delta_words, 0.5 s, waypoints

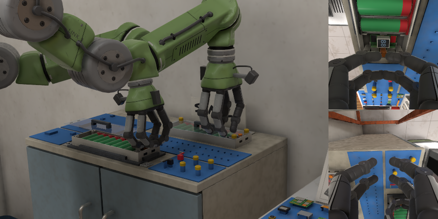R 116 337 1156, 0 100 1, -65 0 -76, 21, tips 18 -18 147, 18 18 147, -18 18 147, -18 -18 147. L -44 398 1214, 14 98 -11, 64 0 77, 5, tips 18 10 131, 18 -11 130, -18 -5 130, -18 6 129. Base. Camera 427, -1 24 97, 100 4 0

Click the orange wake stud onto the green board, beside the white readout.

R right 0 open 1t500500500i500500500m500500500r500500500 L left 1 down 14 tipaway 0 close 5t500490494i500515492m500513491r500487491 B500500500
